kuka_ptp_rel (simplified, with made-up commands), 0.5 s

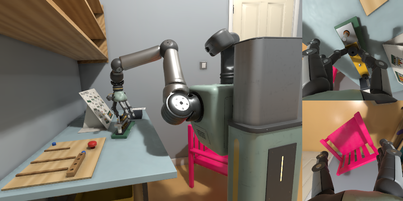R joints -18 141 18 97 -74 46 30, 485 -430 134, 0 0 -100, 0 100 0, 126, tips 0 -75 145, 23 74 147, 0 74 147, -23 74 147. L joints 145 -15 112 112 63 46 36, 417 444 121, 0 0 -100, 73 69 0, 25, tips 0 23 145, 23 -85 142, 0 -20 146, -23 -81 144. Torso joints 446. Base. Camera -491 492 338, 95 -26 -15, -27 -96 -6

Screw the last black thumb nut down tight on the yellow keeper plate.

L: PTP_REL {A1 4.82, A2 1.78, A3 5.84, A4 0.87, A5 -8.00, A6 1.95, A7 47.26}
L: GRIP(27.1)
L: SET_index({index_x 0.0, index_y -14.1, index_z -9.3})
L: SET_middle({middle_x 0.0, middle_y -1.3, middle_z 0.0})
L: SET_ring({ring_x 0.0, ring_y -15.9, ring_z -10.6})
